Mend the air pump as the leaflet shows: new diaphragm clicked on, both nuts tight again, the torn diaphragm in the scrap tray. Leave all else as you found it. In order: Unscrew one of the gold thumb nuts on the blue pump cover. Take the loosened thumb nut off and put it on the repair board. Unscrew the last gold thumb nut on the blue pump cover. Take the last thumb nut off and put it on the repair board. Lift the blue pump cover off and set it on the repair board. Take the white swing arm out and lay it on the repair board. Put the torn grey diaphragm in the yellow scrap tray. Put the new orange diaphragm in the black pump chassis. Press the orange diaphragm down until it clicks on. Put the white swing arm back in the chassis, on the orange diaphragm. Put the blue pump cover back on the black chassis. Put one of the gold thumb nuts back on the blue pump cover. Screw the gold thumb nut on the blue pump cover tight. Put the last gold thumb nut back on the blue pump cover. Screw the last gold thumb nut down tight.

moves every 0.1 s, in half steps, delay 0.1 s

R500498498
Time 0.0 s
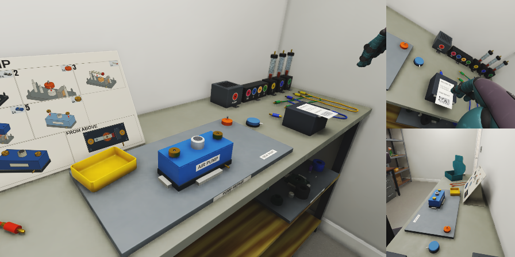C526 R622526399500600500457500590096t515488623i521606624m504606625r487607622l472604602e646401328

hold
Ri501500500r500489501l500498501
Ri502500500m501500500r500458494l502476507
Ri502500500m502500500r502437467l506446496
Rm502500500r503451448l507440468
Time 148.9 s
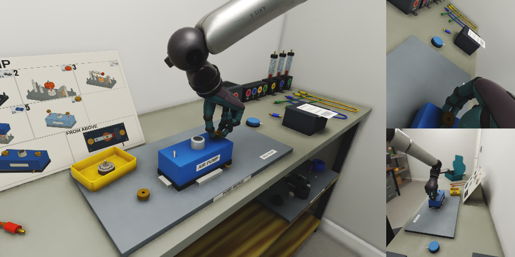C526 R520568384500600501586500551019t514528624i524561625m507563625r490541561l478540555e572471378

R502498500500616500500
R502498500500578500500
Rt503503499
R502498500500518500500
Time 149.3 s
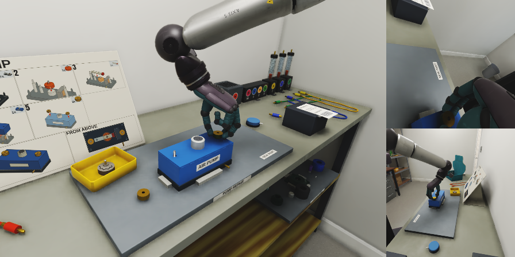C526 R520568384500600500599500483019t514529624i524562625m507564626r490541561l478540555e570479377

hold
hold
hold
R502498498500468502500t501502500i500498500
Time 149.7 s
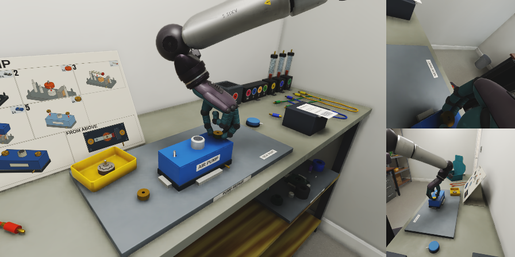C526 R520568383501600500598500478019t515529624i524562625m507564626r490541561l478540555e570480377

R500496498500434502500t500501500i500499500m500499500e496480500
R500496498500396500500t500499500i500501500m500501500
R500496498500374500500t500497500i500503500m500504500
R500496498500358500500t500495500i500504500m500505500
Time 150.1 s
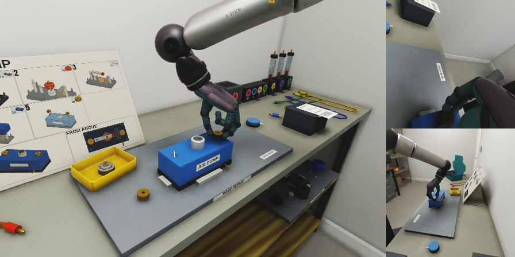C526 R519568383500600500599500515021t516528624i524564626m506565626r490541561l478540555e570475377

R502496498500352500500t500497500e531440512
R504498496500350500500i500504500m500503500r500500502l500500501
R504498494500350500500l500499502
R504496494500350500500t499499500l501499503
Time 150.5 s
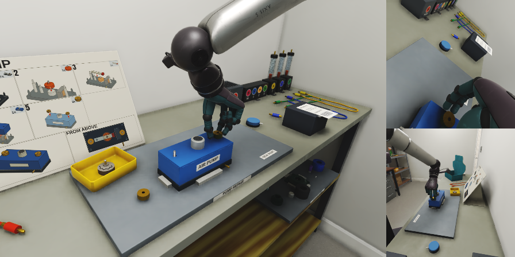C526 R519568384500600500558500582029t516525624i524568626m507570626r490541562l478540556e576464379

R504498494502350500500r500500502e577432512
R506498494502350500500l500500502
R506498494500350500500r500500502e590442505
R506498494500350500500l500500501
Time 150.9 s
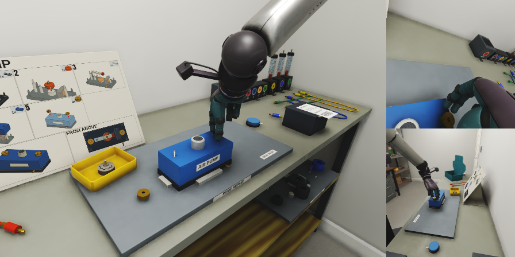C526 R519568383500600500479500598031t515524624i524569626m507570626r490541564l479539559e588453381

R506498496500350500500r500500502e584454498
R506498496500350500500r500499501
R506498500500350502500
R508498503500350502500
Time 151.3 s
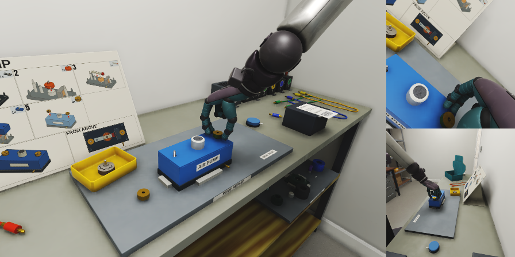C526 R519568383501600500419500559031t515524624i524569626m507570626r490541566l479539559e598447380

R510498503500350500500
R510498505500352500500e485526507
R508500505500352500500
R504500506498352500500
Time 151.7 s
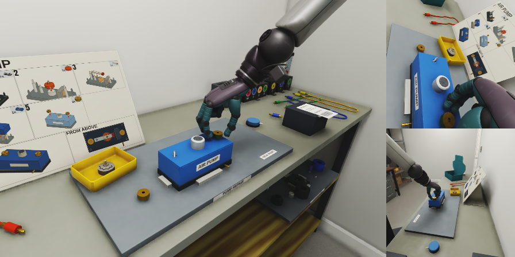C526 R520568382500600501402500480031t515524624i524569626m507570626r490540566l479539559e600447380

R502498506498352500500t500504500i499493499m500494499
R500498506498366498500
R500500504498390498500i500494500m500494500
R498500502498454500500t500503500i500496500m499500500
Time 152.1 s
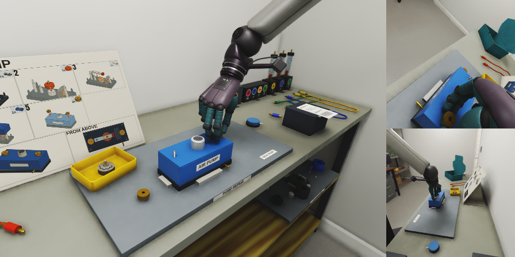C526 R521568383500600501447500415023t515527624i523564625m507566625r490540566l479539559e590455381

R500500500500522500500t500503500i500498500m500501500
R502498500500584500500t500503500i500501500
R502498500500620500500i500498499m500497499
R500498498500640502500i499496499r500501498l500500498
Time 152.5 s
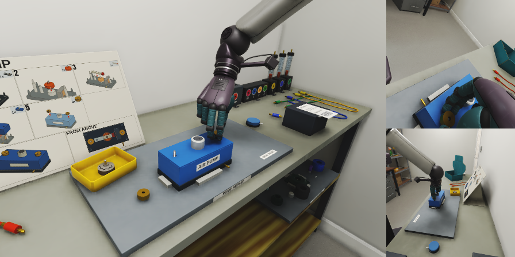C526 R520568383500600500445501416020t514529624i524563626m506566625r490540566l479539559e592455382

R500498498500648502500t501502499m500496499r500500497
R502496498500652502500t502503499l500500497
R502498500500652500500m500499500r500500497
R502498500500650500500l500501498e502480494
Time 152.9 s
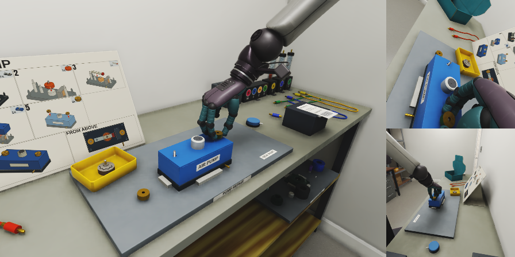C526 R520568383500600500404500471019t514528624i523561625m506563625r491540563l478539557e600449381

R504498500502650500500r499501498
R504498498502650498500e464520503
R504498498502650498500
R504498498502650498500e427548504
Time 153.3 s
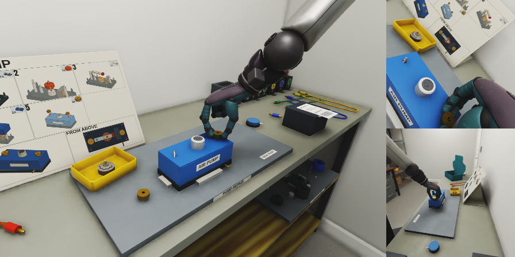C526 R519568383499600499414500551019t515528624i523561625m506564625r490541561l478540555e599447380

R504498498502650498500
R502498498502650498500
R502498498500650498500e408570491
R502498496500650498500
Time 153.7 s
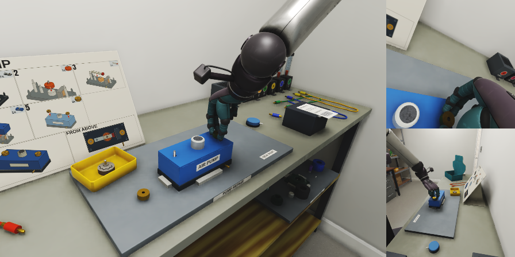C526 R519568383499600499480500598019t515528624i523561625m506564625r490541561l478540555e587455381

R502498498500650498500
R500498498500650498500
R500498498500650498500e447574486
R502498498498650498500
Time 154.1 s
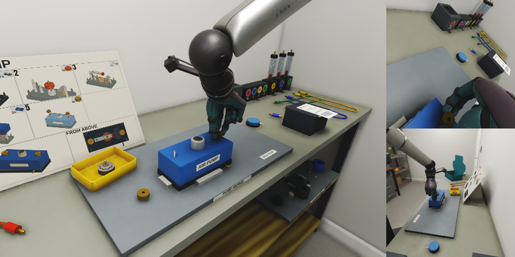C526 R519568384499600500559500581019t515528624i523561625m506564625r490541561l478540555e575466379

R502498498498648498500
R504498498498636500500t501504499m500497499
R504498498500616500500
R504498498500578500500
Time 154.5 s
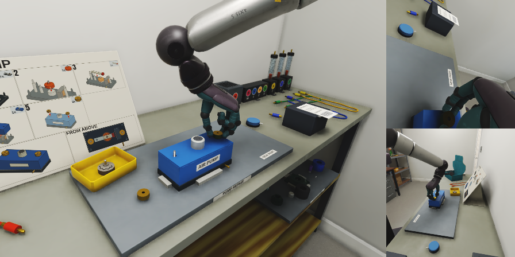C526 R520568384500600500600500504019t515529624i524562625m506564625r490541561l478540555e571478377

R502498498500542500500
hold
hold
hold
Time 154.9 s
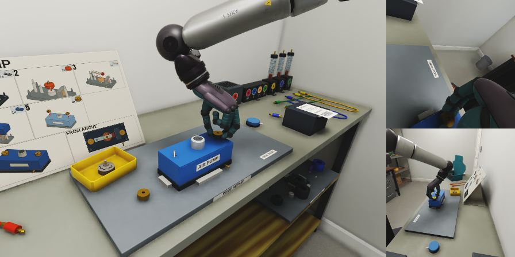C526 R520568384500600500598500479019t515529624i524562625m506564625r490541561l478540555e571480377

hold
R502496498500468500500t500502500i500499500m500499500
R500496498500436500500t500499500i500499500m500499500e498484500
R500496498500398500500t500498500i500502500m500502500
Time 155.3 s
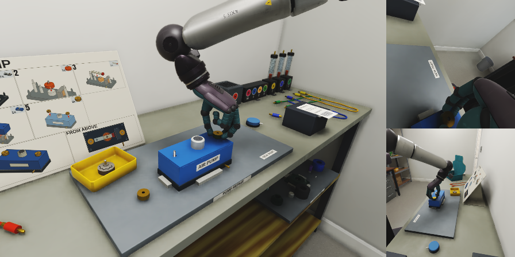C526 R520568384500600500599500486019t515529624i524562626m506564625r490541561l478540555e571480377

R500496498500374500500t500496500i500504500m500504500
R500496498500358500500t500496500i500504500m500505500
R502496498500352500500t500498500
R504498496500350500500t500499500i500504500m500502500r500500502l500500502
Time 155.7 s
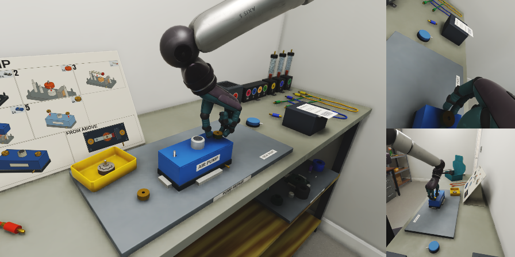C526 R519568384500600500586500551028t515525624i524567626m506568625r490541561l478540555e571473378

R504498494500350500500r500499503e555432514
R504498494500350498500m500501500r500499504
R504498494500350500500r500500502l500500502
R504498494500350500500r500500502e587436511
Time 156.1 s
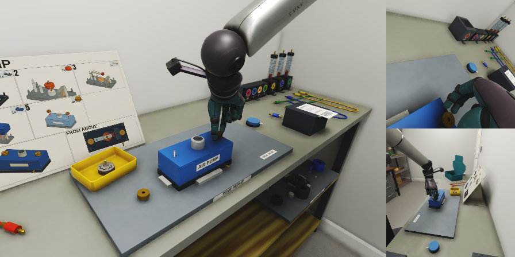C526 R519568384500600500520500598030t515524624i524570626m506570625r490540564l478540557e579462380

R506498494500350500500l501500501
R508498495500350500500
R508498497500350502500l501499501e586452499
R506498498500350502500e572466498
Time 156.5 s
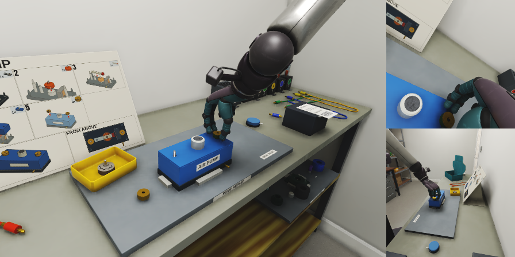C526 R519568383501600500441500581031t515524624i524570626m506570625r490540566l479540559e592451381

R506498500500350502500
R508498503500350502500
R508498503500350500500
R508498505500350500500
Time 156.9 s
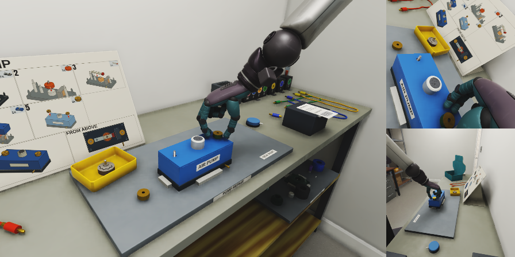C526 R519568383500600501400500501031t515524624i524570626m506570625r490540566l479539559e601446380

R508498505500350500500e459544509
R506498506498352500500
R502498506498354500500t500504500i500493499m500495500
R500498504498366500500
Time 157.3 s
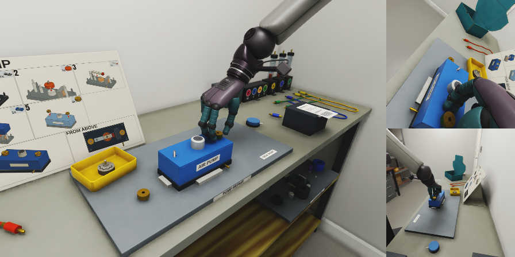C526 R520568383500600501425500434030t515524624i524570626m506570625r490540566l479539559e597451381

R500500504498390500500t500504500i500494500m500495500
R498500502500454500500t500503500i500496500m500495500
R500500502500522500500t500503500i500495500m500500499
R502498500500584500500t499499500i500497500m500501500
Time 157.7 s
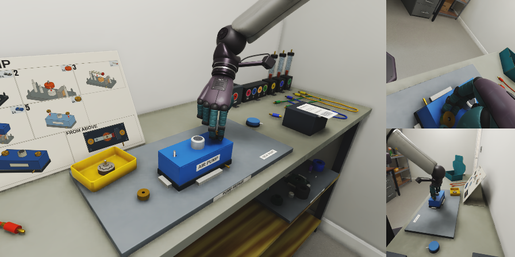C526 R520568383500600500467500406020t516529624i524562626m506564626r490540566l479539559e585459381

R502498500500622500500t500503499m500497499l500500499
R502498500500640500500i499499499r500501498l500500498
R500498500500648500500i499499499r500500497l500500497
R502498500500650502500r500500497
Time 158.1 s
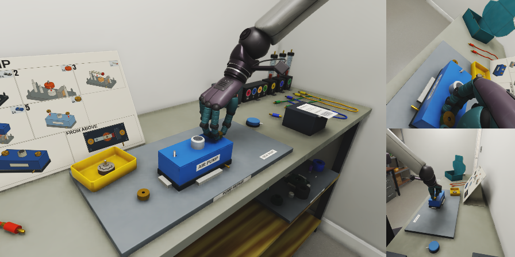C526 R520568383500600500412500452019t515529624i524561625m506564625r490540564l478539557e598451381

R502498500500652502500m500498499r500500497l501501498
R502498500502652500500r500501498e508484497
R504498500502650500500
R504498498502650498500t500504499m500499500r500501499
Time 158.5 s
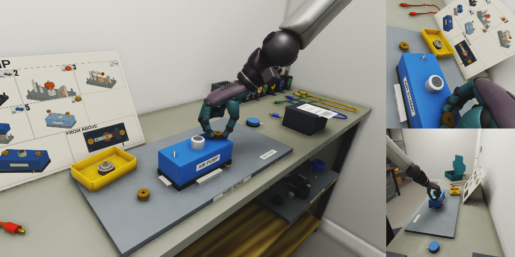C526 R519568383499600499403500523019t515528624i524561625m506563625r490541561l479540555e601447380

R504498498502650498500
R504498498502650498500
R504498498502650498500m500498499e406554497
R502498498502650498500
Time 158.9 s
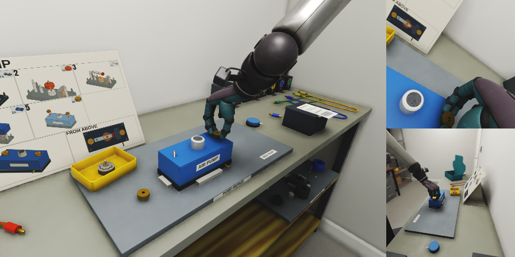C526 R519568383499600499451500587019t515528624i524562625m506564626r490541561l479540555e595451381

R502498498500650498500e410570491
R502498496500650498500
R502498496500650498500
R502498496500650498500e439576485
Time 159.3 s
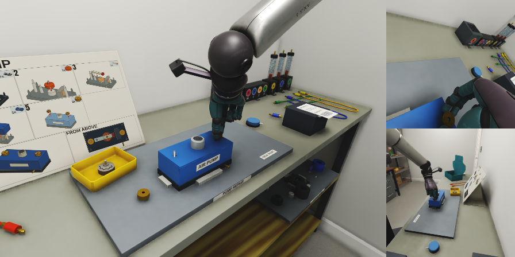C526 R519568384499600500541500591019t514528624i524561625m507564625r490541561l479540555e578464380

R502498498500650498500
R504498498498650498500
R504498498498646498500
R504498498498634500500
